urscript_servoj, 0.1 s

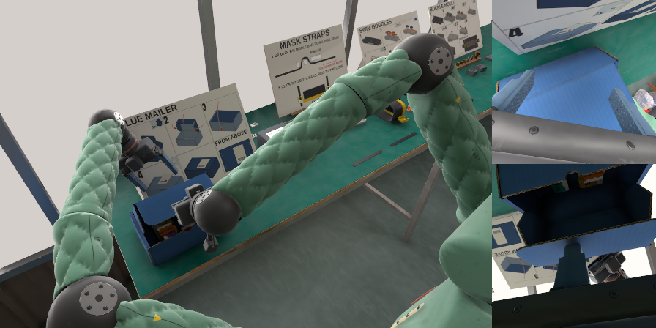R joints 148 -8 -110 99 -90 74 110, 630 316 189, 82 -9 -56, 10 99 0, 0. L joints -50 137 56 78 144 -96 -1, 816 320 136, -28 -36 -89, -43 -78 45, 101. Torso joints 303. Base. Camera 78 538 782, 62 -45 -64, -62 -79 -4
servoj([2.5764, -0.1448, -1.9175, 1.7264, -1.5744, 1.3000, 1.9212]) # right
rq_move(255) # right
servoj([-0.8790, 2.3965, 0.9703, 1.3651, 2.5209, -1.6702, -0.0195]) # left
rq_move(20) # left
set_torso([0.303])
set_base([0.000, 0.000, 0.0000])

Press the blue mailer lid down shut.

servoj([2.5763, -0.1462, -1.9174, 1.7253, -1.5741, 1.3005, 1.9209]) # right
servoj([-0.8961, 2.3972, 0.9678, 1.4241, 2.5579, -1.6733, 0.0007]) # left
rq_move(13) # left
set_base([0.000, 0.000, 0.0002])
